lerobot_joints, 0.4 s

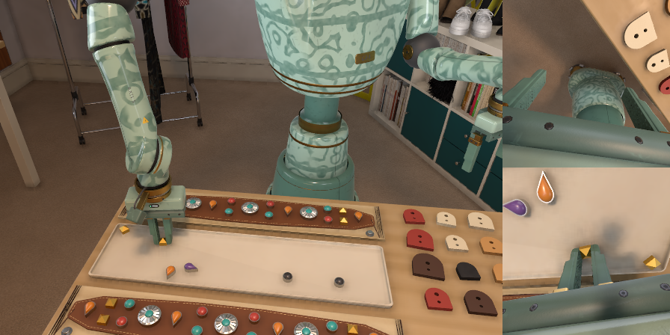R joints 31 79 -92 82 -105 31 26, 208 -557 21, 0 -1 -100, -44 -90 1, 15. L joints 14 -4 -9 93 46 -131 57, 408 171 101, 0 0 -100, 0 -100 0, 110. Torso joints 447. Base. Camera 845 -683 628, -73 39 -57, 48 88 -1
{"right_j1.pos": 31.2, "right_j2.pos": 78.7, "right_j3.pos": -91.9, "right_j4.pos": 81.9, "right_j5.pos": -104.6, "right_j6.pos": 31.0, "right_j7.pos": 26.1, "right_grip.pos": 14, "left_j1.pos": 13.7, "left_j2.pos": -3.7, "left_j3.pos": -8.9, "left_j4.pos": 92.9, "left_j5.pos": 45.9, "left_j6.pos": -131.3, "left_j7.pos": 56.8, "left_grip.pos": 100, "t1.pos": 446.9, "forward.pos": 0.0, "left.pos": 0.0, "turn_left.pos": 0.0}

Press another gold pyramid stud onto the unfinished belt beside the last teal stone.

{"right_j1.pos": 32.1, "right_j2.pos": 82.1, "right_j3.pos": -91.4, "right_j4.pos": 86.4, "right_j5.pos": -106.8, "right_j6.pos": 32.8, "right_j7.pos": 27.5, "right_grip.pos": 0, "left_j1.pos": 13.7, "left_j2.pos": -3.7, "left_j3.pos": -8.9, "left_j4.pos": 93.0, "left_j5.pos": 45.9, "left_j6.pos": -131.3, "left_j7.pos": 56.8, "left_grip.pos": 100, "t1.pos": 447.0, "forward.pos": 0.0, "left.pos": 0.0, "turn_left.pos": 0.0}
